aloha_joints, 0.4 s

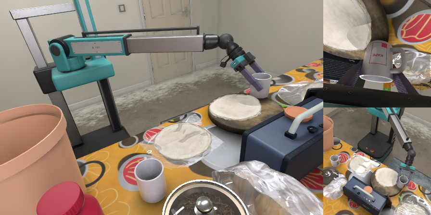R joints -49 87 367 -33 -50 -134, 817 728 848, 71 20 -67, -27 96 0, 81. Torso joints 551. Camera 1330 -21 1246, -79 35 -50, 47 87 -12
[-0.864, 1.522, 0.367, -0.570, -0.866, -2.330, 0.63, 0.551]

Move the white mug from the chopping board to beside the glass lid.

[-0.866, 1.548, 0.364, -0.560, -0.887, -2.345, 0.55, 0.552]
